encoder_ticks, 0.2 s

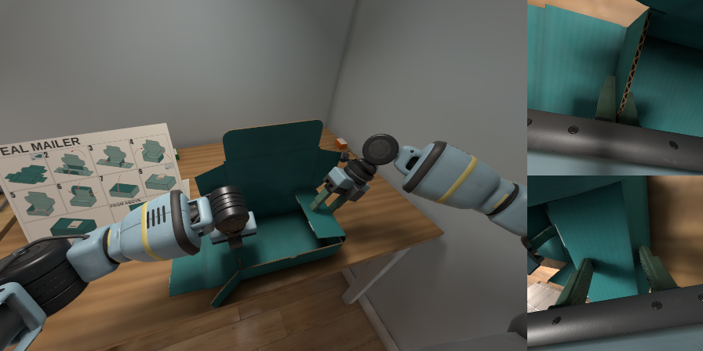R joints 92 54 -68 97 103 -77 30, 504 -223 898, -6 51 -86, 12 -85 -52, 59. L joints 90 17 -80 99 52 -94 85, 488 30 817, 23 3 -97, 13 -99 0, 2. Torso joints 412. Base. Head -8 42. Camera 191 -12 1325, 74 -10 -67, -14 -99 0
3090,2661,1277,3153,3216,1171,2386,59,3068,2241,1135,3178,2641,975,3020,2,412,0,0,2048,1958,2526

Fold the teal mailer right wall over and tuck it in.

3136,2619,1215,3182,3116,1144,2481,62,3055,2241,1126,3157,2636,996,3007,0,412,0,0,2048,1956,2526
